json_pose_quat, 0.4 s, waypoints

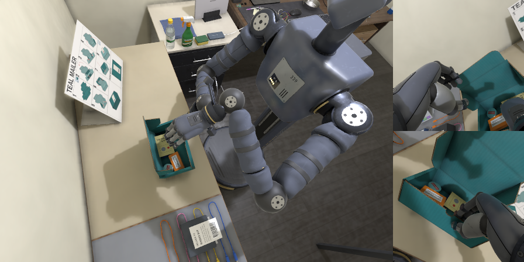R 483 -38 946, -12 1 -99, 99 -5 -12, 0, tips 16 40 124, 23 53 126, 4 52 125, -13 51 121, -26 53 109. L 545 22 1137, 27 -1 -96, -96 4 -27, 36, tips 15 -21 125, 21 -72 125, 4 -72 125, -12 -72 121, -27 -75 109. Base. Camera 669 267 1747, -28 -35 -90, -90 42 12
{"right": {"position": [0.483, -0.038, 0.946], "rotation": [0.046, -0.724, -0.687, 0.041], "gripper": 0.000, "thumb": [0.016, 0.040, 0.124], "index": [0.023, 0.053, 0.126], "middle": [0.004, 0.052, 0.125], "ring": [-0.013, 0.051, 0.121], "little": [-0.026, 0.053, 0.109]}, "left": {"position": [0.545, 0.022, 1.137], "rotation": [0.095, -0.684, 0.716, -0.099], "gripper": 0.036, "thumb": [0.015, -0.021, 0.125], "index": [0.021, -0.072, 0.125], "middle": [0.004, -0.072, 0.125], "ring": [-0.012, -0.072, 0.121], "little": [-0.027, -0.075, 0.109]}, "base": [0.000, 0.000, 0.000]}

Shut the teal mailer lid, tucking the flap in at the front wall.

{"right": {"position": [0.459, -0.037, 0.923], "rotation": [-0.028, -0.725, -0.688, -0.028], "thumb": [0.016, 0.067, 0.111], "index": [0.019, 0.033, 0.117], "middle": [0.004, 0.046, 0.122], "ring": [-0.012, 0.047, 0.120], "little": [-0.025, 0.052, 0.109]}, "left": {"rotation": [0.096, -0.684, 0.716, -0.099], "thumb": [0.015, -0.022, 0.125], "index": [0.021, -0.072, 0.126]}}
